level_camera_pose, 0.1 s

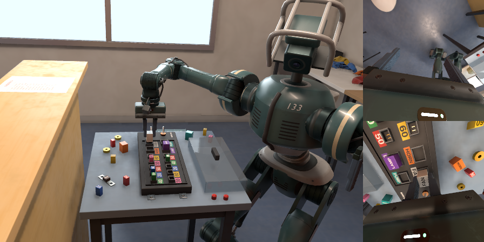R -88 542 1071, 0 100 0, -99 0 -15, 23. L 411 358 483, 0 100 0, -66 0 75, 110. Base. Camera 620, 3 41 91, 100 -6 0
R478636518500600500401500485023 L603590371500600500434500575110 B500500500

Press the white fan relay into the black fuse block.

R478638518500600500401500485000
